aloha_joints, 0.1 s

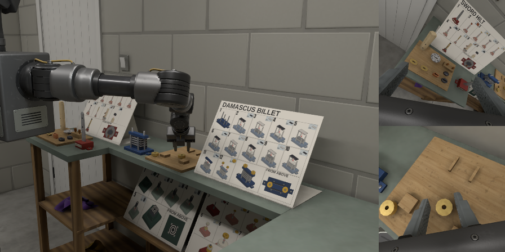R joints 90 71 -108 106 -33 -6 -91, 567 -403 877, 54 33 -78, 52 -85 0, 42. L joints 33 147 -40 144 -5 12 -32, 351 426 1175, 73 -23 -64, 2 -93 36, 110. Torso joints 698. Base. Camera -618 -1226 1306, 81 54 -23, 56 -83 1
[0.583, 2.558, -0.704, 2.511, -0.086, 0.211, -0.563, 1.00, 1.566, 1.238, -1.891, 1.852, -0.572, -0.102, -1.593, 0.38, 0.698, 0.000, 0.000, 0.000]

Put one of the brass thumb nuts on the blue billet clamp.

[0.581, 2.560, -0.700, 2.508, -0.085, 0.215, -0.559, 1.00, 1.557, 1.225, -1.933, 1.887, -0.530, -0.221, -1.490, 0.38, 0.696, 0.000, 0.000, 0.000]
